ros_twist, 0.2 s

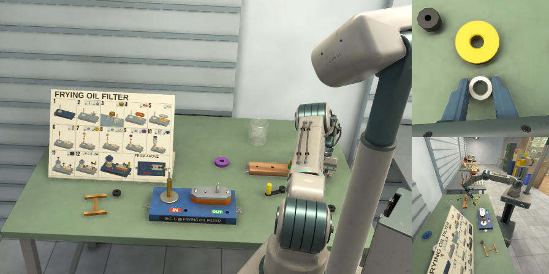R 216 -547 15, -16 45 -88, 94 34 0, 27. Base. Camera -195 785 1060, 47 -70 -54, -81 -58 4

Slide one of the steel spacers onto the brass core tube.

twist: {linear: {x: 0.022, y: 0.024, z: 0.112}, angular: {x: 0.00, y: 0.00, z: 0.00}}
gripper: {position: 0.021}
cmd_vel: {linear: {x: 0.000, y: 0.000}, angular: {z: 0.00}}
